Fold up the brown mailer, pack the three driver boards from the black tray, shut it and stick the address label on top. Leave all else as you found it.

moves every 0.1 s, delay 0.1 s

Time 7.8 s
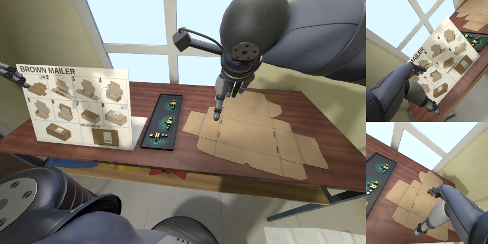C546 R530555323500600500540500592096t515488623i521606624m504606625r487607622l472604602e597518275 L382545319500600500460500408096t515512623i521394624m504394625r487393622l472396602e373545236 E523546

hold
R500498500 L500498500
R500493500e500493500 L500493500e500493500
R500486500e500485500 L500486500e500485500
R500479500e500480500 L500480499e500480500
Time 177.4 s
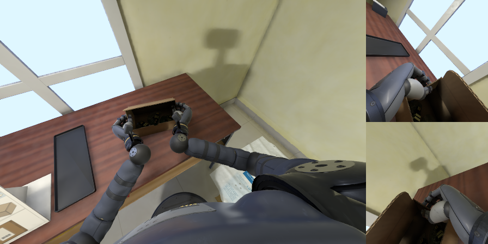C554 R494614357445522580583504556012t515532624i522558625m504560626r487559622l473557609e574621288 L439614340500521598600496501000t515461624i521448625m504447625r488448622l473450609e428629228 E484554

Ri499508500l500509500
Ri499502501m500501500l499505500 L501502501
hold
R501500500
R502500497t500499500i500501500m500501500r500501500l500501500
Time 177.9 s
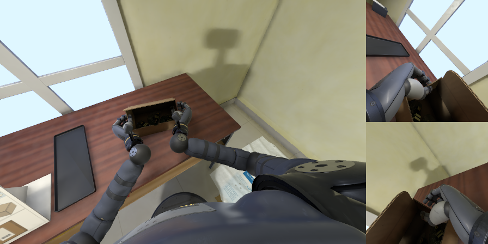C554 R494614357445522580583504556022t515529624i521566626m504566625r487566622l472568609e574621288 L439614340500521598600496501000t515461624i521448625m504447625r487448622l473450609e428629228 E484554

R505498485i500501500
R510495474499499500500t500496500i500503500m500503500r500504500l500504500
R519494482494495501500t500493500i500506500m500506500r500506500l500506500e526495494
R527495498488491501500e540484503
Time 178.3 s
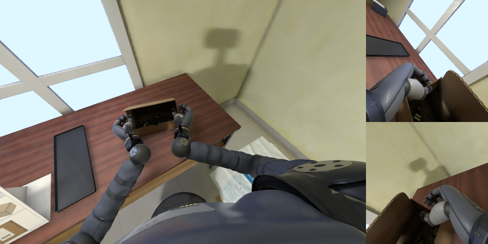C554 R497613350443524579582505557027t515526624i521568626m504568625r487568622l472571609e581621284 L439614340500521598600496501000t515461624i521448625m504447625r487448622l473450609e428629228 E484554

R531495506485489502500r500503500l500503500e546477506
R529493507486488501500t500497500i500503500m500503500r500503500l500503500e546472506
R519487510491487496500t500489500i500511500m500511500r500511500l500511500e536470512
R508481514497486490500t500482500i500518500m500517500r500518500l501515500e525469519
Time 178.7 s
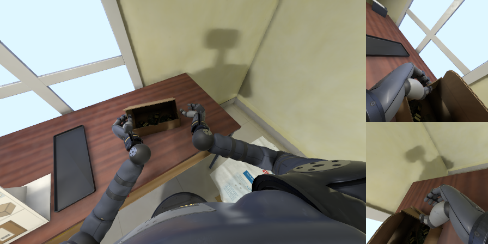C554 R509610351431538562571518568039t515520624i521574626m504574625r487574622l472576609e599609288 L439614340500521598600496501000t515461624i521448625m504447625r487448622l473450609e428629228 E484554

R503479517499486488500t500477500i500523500m500523500r501517500l500518497e518469522
R503479517500486488500t501482500i500519499m500521499r500518499l500515495 L500502500
R503480517500485488500t500487499i500511499m501513499l500510496
R502480516500485488500i500505499r500509500l500506497
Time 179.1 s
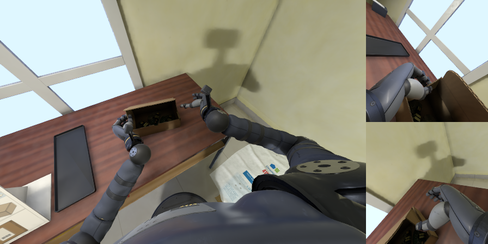C554 R510602358427551546557508582090t515495624i521600625m504601625r488598622l472598606e606596297 L439614340500521598600496501000t515461624i521449625m504447625r487448622l473450609e428629228 E484554

R498480514500486488500m500501500
R494481512499486488500r500502500 Lt502479492m500508496r501502499
R490483510499485488500
R486483507500485488500
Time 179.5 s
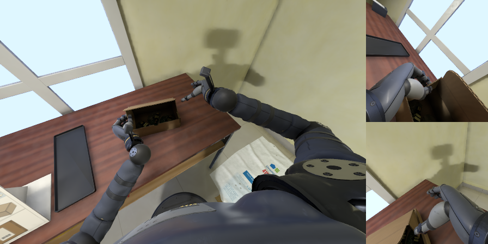C554 R509594363429564530538500592096t515491624i521603625m504603625r488604622l472602603e607587304 L439614340500521598600496501000t515461624i521449625m504448625r488448622l473450609e428629228 E484554

R481485504500486488500
R477486502500486488500
R475486501500485489500
R474487501499485489500
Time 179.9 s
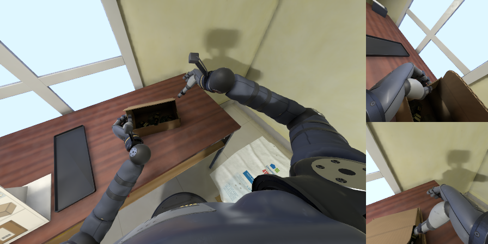C554 R500588364437577515516495599096t515491624i521603625m504603625r487604622l472602603e599582314 L439614340500521598600496501000t515461624i521449625m503448625r488448622l473450609e428629228 E484554

R474488500499486488500e474483524
R474489499500486488500 Lt501478491m502508495r500501500
R474491499500486488500
R474494498500485488500
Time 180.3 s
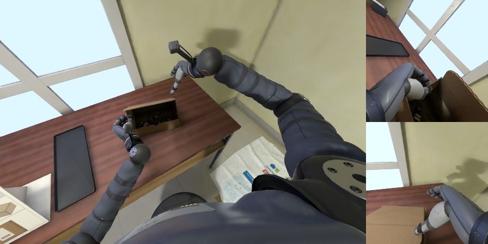C554 R490583363450587501493495600096t515491624i521603625m504603625r487604622l472602603e587575324 L439614340500521598600496501000t515461624i521449625m504448625r488448622l473450609e428629228 E484554

R473498498500485488500
R473501497500486489500
R472504496500486489500
R472506495500486488500
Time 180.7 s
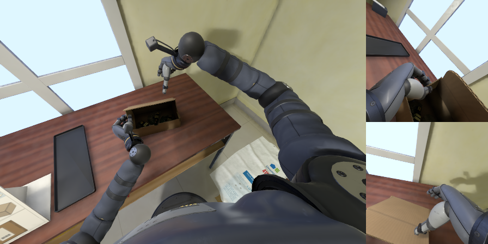C554 R478583361468594492471498596096t515491624i521603625m504603625r487604622l472602603e573570330 L439614340500521598600496501000t515461624i521449625m505448625r488448622l473450609e428629228 E484554

R472508494500486488500
R473508494500486489500
R473508494500486489500
R475508494500486489500
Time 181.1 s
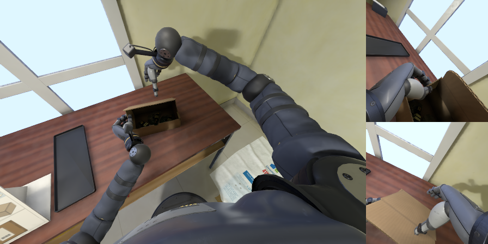C554 R467587359488598486451506587096t515491624i521603625m504603625r487604622l472602603e558566332 L439614340500522598600496501000t515461624i521449625m505448625r488448622l473450609e428629228 E484554

R484505496500491493500
R495501499
hold
hold
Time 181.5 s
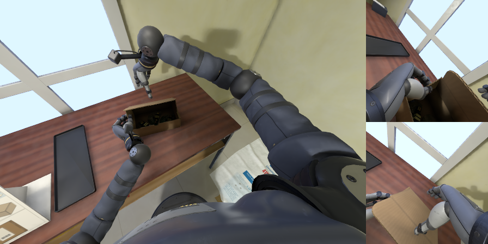C554 R462588357498599485442511581096t515491624i521603625m504603625r487604622l472602603e553564333 L439614340500521598600496501000t515461624i521449625m505448625r488448622l473450609e428629228 E484554

hold
hold
hold
R501501500
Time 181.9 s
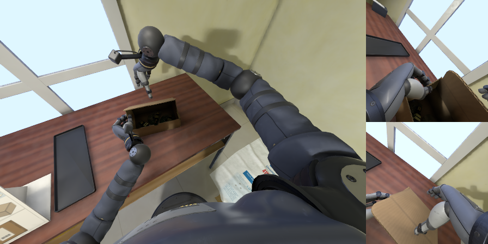C554 R462588357498599486442510581096t515491624i521603625m504603625r487604622l472602603e553564333 L439614340500521598600496501000t515461624i521449625m505448625r488448622l473450609e428629228 E484554

hold
hold
hold
R498504496503503495500 Lt501489496i500505498m500504498
R496508492506505491500 Lt500499500i500501500m500501500r500501500
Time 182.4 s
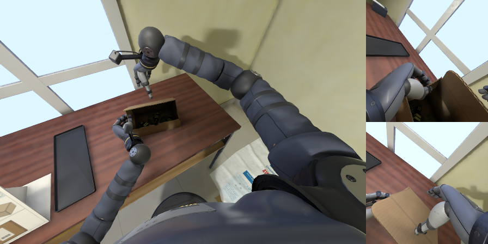C554 R462589357498599486443511582096t515491624i521603625m504603625r487604622l472602603e552564333 L439614340500522598600496501000t515461624i521449625m505448625r488448622l473450609e428629228 E484554

R496505493505503494500 Lt500502500i500499500m500499500r500498500l500498500
L501501497t499500500r500499500l500499500
L506498485t499500500i500498500m500498500r500498500l500498500
L507495473499501500500t500499500i500500499m500499500l500499500
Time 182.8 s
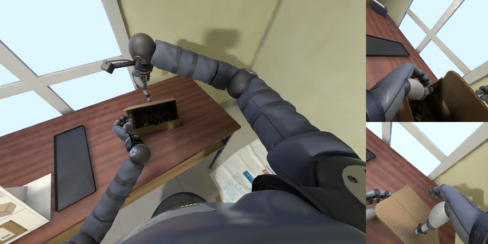C554 R461591355505599491447510584096t515491624i521603625m504603625r487604622l472602603e550563333 L440614339500522598600496501003t515464625i521447625m505446625r488447622l473449609e429629225 E484554

R500500499 L493494474495505496500t500508499i500490500m500491500r501493499l500487500
L478494481491509492500t500517499i500484500m500483500r500481500l499480500e468490482
L471494487489511490500t500514500i500484501m499485500r500484500l500482500e458485486
Rt501499500 L473495489489512492500m499491500l500489500e458482487
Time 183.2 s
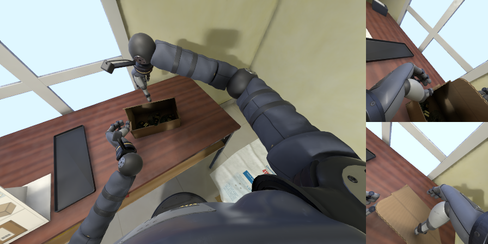C554 R461591355505600491447510584096t514491624i521603625m504603625r487604622l472602603e549563333 L435612329511531594599488492026t514475624i521434625m505433625r488433622l472433609e417626217 E484554

R501503498 L485499495496513499500r500496500e465483484
R502506494e503500500 L497503500504513507500e473484483
R503508493 L501505503507513511500i500499500
R503507493500500500500 L500505504508513511500
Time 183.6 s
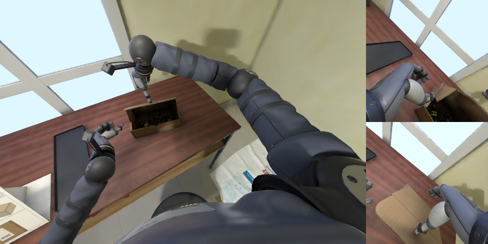C554 R462592354505599491447510584096t515491624i521603625m504603625r487604622l472602603e551563333 L431612327528534590596490474036t515479625i521429625m504428625r488427622l472426609e404619210 E484554

R502508493 L499506505508513511500
R501508493 L499505505508513511500
R501508494 L499505504508513511500
R501508494500501500500 L499505504508513511500e489490494
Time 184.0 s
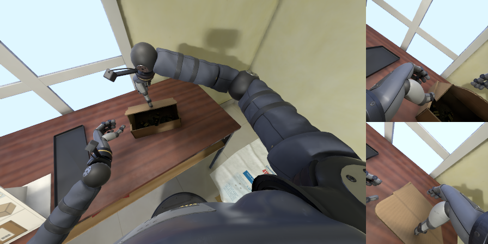C554 R462596351505599491447510584096t514491624i521603625m504603625r487604622l472602603e552565332 L431614329540529587589510455037t515479625i521428625m504428625r488427622l472426609e398613205 E484554

R500508493t502499499 L499505505508513511500e492492496
R499508494500501500500 L498504506508513511500e499498496
R499508494 L498505506508513511500e512508494
R499509494500501500500t502500499 L499505506508513511500e523517495
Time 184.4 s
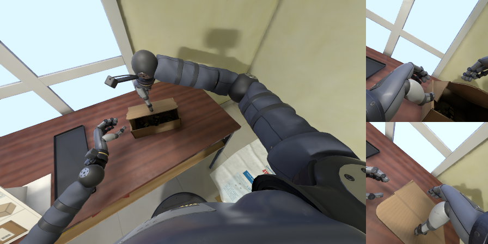C554 R462599348505599491448511585096t515490623i521603625m504603625r487604622l472602603e552567332 L431616331553527581575531441037t515479625i521428625m504428625r488427622l472426609e398613203 E484554

R499508494t502502500 L499505506507513511500e532522498
R499508494500502500500t502504501 L498505506507513511500e536523504
R498508495 L498504507508513511500
R497509495t501503501 L498505507508513511500
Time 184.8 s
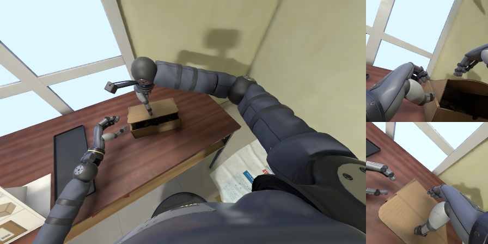C554 R462603346505599490450511586096t516492623i521603625m504603625r487604622l472602603e551569331 L430619334563528572555549433037t515479625i521428625m504428625r488427622l472426609e411622205 E484554

R497509495501501500500 L498503507508513510500
R497509495501502500500 L498503508507513510500
R497508496500502500500 L498503508508513511500
R497508496500502500500 L497503508508513511500
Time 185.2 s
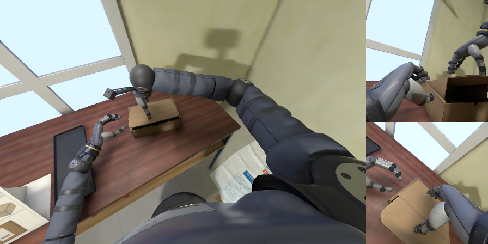C554 R461606344505599491452511587094t516494624i521603625m504603625r487604622l472602603e550572331 L430620337572532562532565431037t515479625i521428625m504428625r488427622l472426609e415625215 E484554

R497508496 L498503509507513511500
R497508495500501500500 L498503509507514511500
R497509495500502500500 L498503509508513511500
R496509496 L498503509508513512500
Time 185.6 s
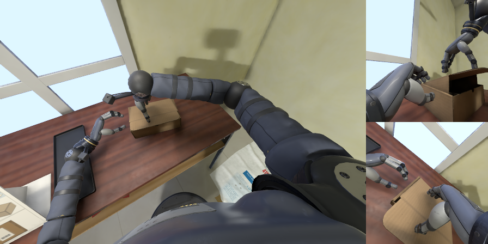C554 R459610342505599490453511588094t516495624i521603625m504603625r487604622l472602603e548574330 L429622340577537551506576435037t515479625i521428625m504428625r488427622l472426609e410623227 E484554

R496509496 L498502510507513512500
R497509497501501501500 L498502510507513511500
R497509497501502501500 L499502510507513511500
R497509497 L499501510507513511500
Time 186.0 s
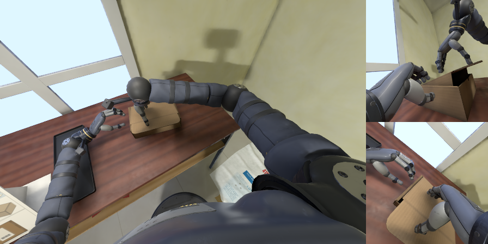C554 R458613340505599491455510589094t516494624i521603625m504603625r487604622l472602603e547576329 L428624344579545540481582446037t515479625i521428625m504428625r488427622l472426609e406617241 E484554

R496509497500501500500 L499501510508513511500
R496508497 L499501510508513511500
R497509497500501500500 L499501511507513512500
R497509497 L500500511507513512500
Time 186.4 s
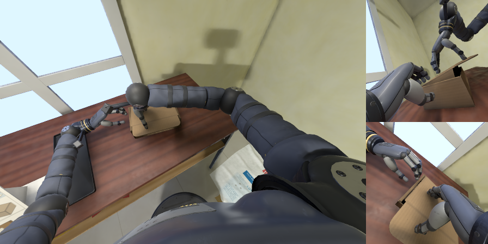C554 R456617339504599490456511589094t516494624i521603625m504603625r487604622l472602603e545578328 L428625348578554531458582462037t515479625i521428625m504428625r488427622l472426609e403609256 E484554

R497509496500501500500 L500500511507513511500
R497509496500501500500 L500500510507512510500
R497507497t499497501 L500500506504508507500
Rt499496500m502499501
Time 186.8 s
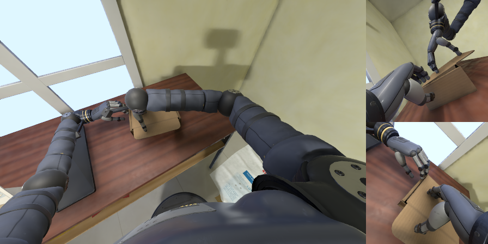C554 R455620338504599491458510590094t516494624i521603625m503604625r487604622l472602603e544580327 L428625352574563523440577480037t515479625i521428625m504428625r488427622l472426609e403599269 E484554

hold
hold
R501502496501499500500m502499501 L501505500500499500500
R502504493503498502500 L502511499
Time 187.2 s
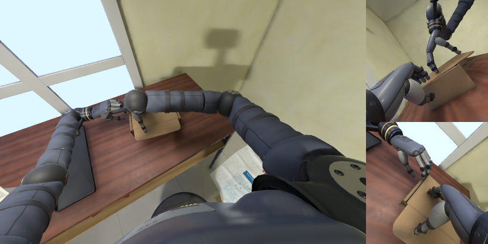C554 R455621338504600491458509590096t515490624i521603625m504604625r487604622l472602603e544580327 L428625352573564522438576481037t515479625i521428625m504428625r488427622l472426609e404599269 E484554

R503507494508499504500m501498501e509503500 L503513498500499500500
R502509496512500506500m501497501 L503511498
R502510497514500507500m500496500 L502509498
R502511499515500507500 L503508499
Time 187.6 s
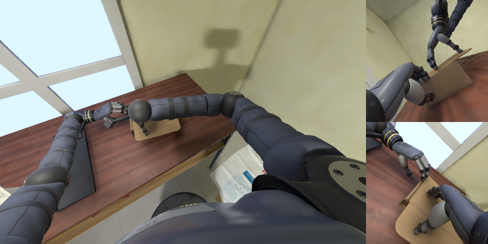C554 R455623336497600506457493590096t515490624i521603625m505604626r487604622l472602603e548583327 L428629352573564524439577481039t515479625i521426625m504425625r488427622l472426609e404600269 E484554

R501512501516500508500m499500499 Lm500504500
R501513501516500508500m499501500 Li500503500m500505500
R501512502516500507500
R501512502514500506500t501501500 Li500504500m500506500
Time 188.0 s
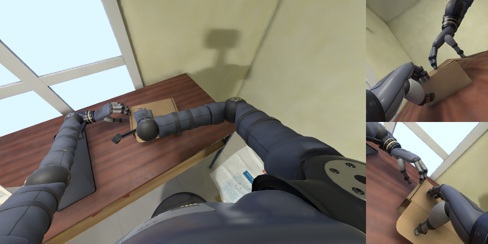C554 R455626337486595529459468585096t514490624i521603625m504603625r487604622l472602603e550588325 L428629352574563524440577481039t515479625i521426625m504425625r488427622l472426609e404601269 E484554

R501510502509500504500t502501500e503506497 Lm501506500
R502508501505500503500 Lm501506500
R505505491506500503500 Li501504500
R509503478509500504500 Lm501507499
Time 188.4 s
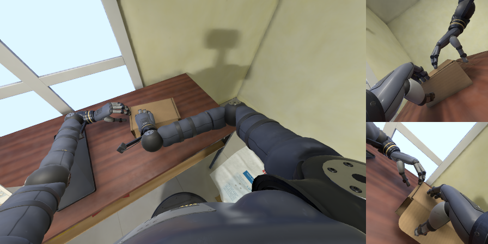C554 R455627336481590539461457581096t514490623i521603625m504603625r487604622l472602603e551590324 L428629352574563525440578481038t515479625i521427626m504426626r488427622l472426609e404601270 E484554

R509498475509500504500t502501500e500510494
R508494478507500503500t501501500e498505497 Li500505499
R505495488505500502500
Rt499499501 L501508499m500507498
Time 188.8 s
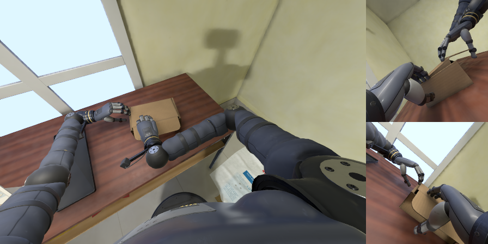C554 R459625326476584548463446576096t516492623i521603625m504603625r487604622l472602603e551593322 L429629352574563524440578481038t515479625i521427625m505427626r488427622l472426609e404600269 E484554

hold
hold
hold
hold
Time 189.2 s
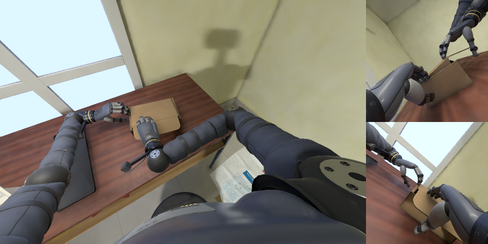C554 R459625326476584549463445575096t515491624i521603625m504603625r487604622l472602603e551593322 L429629352574563524440578481038t515479625i521427625m504427626r488427622l472426609e404600269 E484554

R500488500501500501500
R500478500503500502500 Lm499508498
R498483507 Li500505500
R495493515e500491505
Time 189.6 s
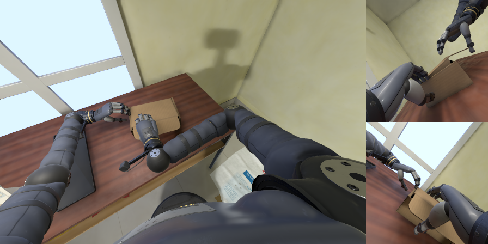C554 R458619327475582551464443574096t515491624i521603625m504603625r487604622l472602603e551591323 L429629352574563524440578481038t515479625i521427625m503427626r488427622l472426609e404600270 E484554

R494498518e500491505
R494498518499500499500
R494497519498500499500 Li500506499
R494495519498500499500t499505502 Lm501508498
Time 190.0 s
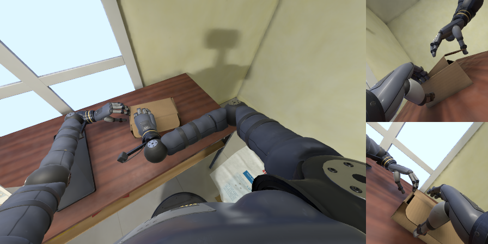C554 R456618334476583550463445575096t516485622i521603625m504603625r487604622l472602603e551588325 L429629352574563524440577481037t515479625i521427626m503427626r488427622l472426609e404600270 E484554

R494495519497500499500t499508503
R494495521496501498500 Lm501508497
R494496521497501498500t500513504e499490505
R493498521497500499500t500512504e499491504
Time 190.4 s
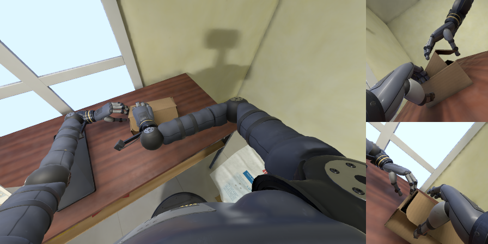C554 R454616340478587545462450578096t515486622i521603625m504603625r487604622l472602603e551585326 L429629352574563524440578481037t515479625i521428625m504427625r488427622l472426609e404600270 E484554

R493499521497500499500e499493503
R494500519498500499500t501510503e499494503
R496500512499500500500t501509502 L501508499i501505499
hold
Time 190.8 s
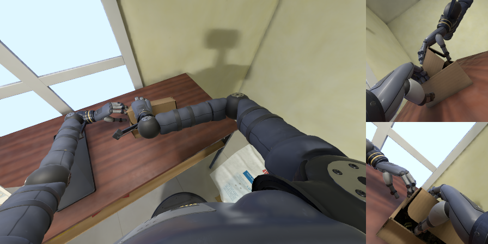C554 R452615347480588542461453579095t514493624i521603625m504603625r487604622l472602603e550582327 L429628352574563524440578481037t515479625i521428625m504427625r488427622l472426609e404600269 E484554

hold
Rt501504501
R499500502500500500500t501502501i500494501m500496500r500496500l500497502 Lm501509498
R500504500496500498500t501499500i500493501r500495500
R500507499492499496500m500495500r500495500l500497502 Li500505500
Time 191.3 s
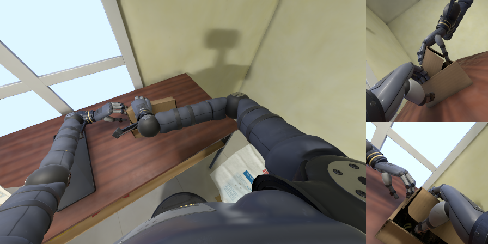C554 R452615347480589541461454580092t514493625i521600625m504601625r487601622l472600604e550582327 L429628352574563524440578481037t515479625i522428625m504427625r488427622l472426609e404600269 E484554

R500507501491499495500t500502500i499500500m500501500r500495500l500496502
R499506503491500495500t500511502i500496501m500499500
R499507504491500495500t500520503i500489502m500496500 Lm500508497
R499508504491500496500t500525503i500484502m500493500r500496501
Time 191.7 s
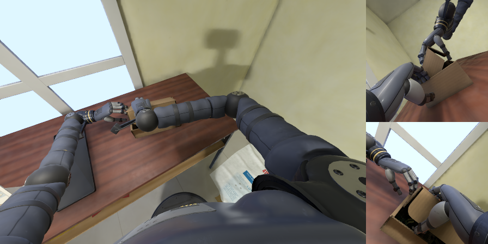C554 R452617346485594530458467584093t515493624i521601625m504600625r487596621l472596607e549581328 L429628352574563524440578481036t515479625i521428625m504428626r488427622l472426609e404600270 E484554

R499510502491500496500t499523503i500483503m500492501r500495501 Lm500508497
R500512499490500495500t499512501i500488502m500495501r500496500 Li499504499
R502510495490500494500t500497499i500501500m500502500r500501499e496496501
R504508490491500495500t500489498i500508498m500507499r500505499l500501500e497496501
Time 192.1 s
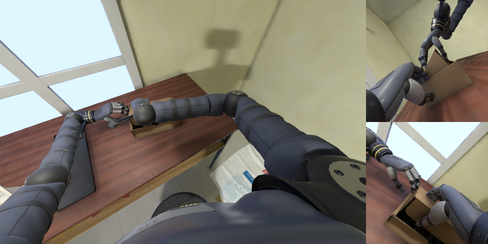C554 R452619345489597520456478587072t515506627i520593626m504594626r488592622l472596607e548580328 L429628352574563524440578481036t515479625i521428625m504428625r488427622l472426609e404600269 E484554

R504509487491500495500t500492499
R504510486490500495500t500496500 Li501504500
R504509485490500495500
R504509485490500495500i500499501m500496501
